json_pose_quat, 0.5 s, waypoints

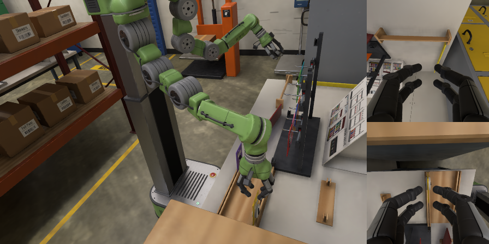R 604 -439 162, 0 0 -100, -100 0 0, 20, tips 18 -18 146, 18 18 146, -18 18 146, -18 -18 147. L 483 530 229, 64 0 -77, 0 100 0, 24, tips 19 20 147, 18 -20 147, -18 -20 147, -18 20 147. Base. Camera 761 -995 863, -47 68 -56, 87 46 -17
{"right": {"position": [0.604, -0.439, 0.162], "rotation": [0.000, 0.709, -0.706, 0.001], "gripper": 0.020, "thumb": [0.018, -0.018, 0.146], "index": [0.018, 0.018, 0.146], "middle": [-0.018, 0.018, 0.146], "ring": [-0.018, -0.018, 0.147]}, "left": {"position": [0.483, 0.530, 0.229], "rotation": [0.342, -0.002, 0.940, 0.002], "gripper": 0.024, "thumb": [0.019, 0.020, 0.147], "index": [0.018, -0.020, 0.147], "middle": [-0.018, -0.020, 0.147], "ring": [-0.018, 0.020, 0.147]}, "base": [0.000, 0.000, 0.000]}

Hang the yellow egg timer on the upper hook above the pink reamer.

{"right": {"position": [0.604, -0.438, 0.121], "rotation": [0.000, 0.708, -0.706, -0.004]}, "left": {"ring": [-0.018, 0.021, 0.146]}}
